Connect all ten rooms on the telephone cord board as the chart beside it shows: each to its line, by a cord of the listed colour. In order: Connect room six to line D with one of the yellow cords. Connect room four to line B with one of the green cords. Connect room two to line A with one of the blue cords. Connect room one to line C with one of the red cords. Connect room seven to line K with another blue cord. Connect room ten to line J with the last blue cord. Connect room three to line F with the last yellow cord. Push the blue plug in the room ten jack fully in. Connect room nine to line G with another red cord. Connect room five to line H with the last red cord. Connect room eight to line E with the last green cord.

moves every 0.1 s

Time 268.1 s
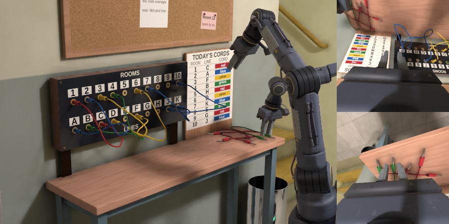C514 R608651756487597522415500447025e690573736 L562569710460582541428500431026e608568627

R501516499
R501508500
hold
hold
R501499499500500500475
hold
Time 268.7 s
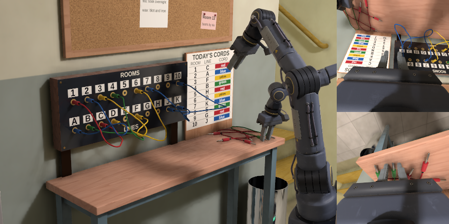C514 R608656756487597522415500447025e689574737 L562569710460582541428500431026e608568627

hold
hold
R500499500
hold
R500498500
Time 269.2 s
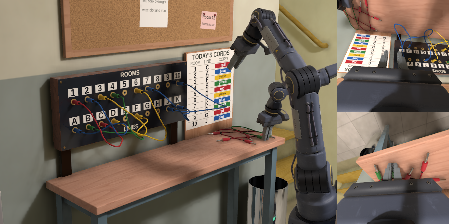C514 R608656756487597522415500447005e689574737 L562569710460582541428500431026e608568627

R500492501500499500500
R498486505500497500500
R492489514500492501500
R487496523500488501500
R484500528500490500500e488510516
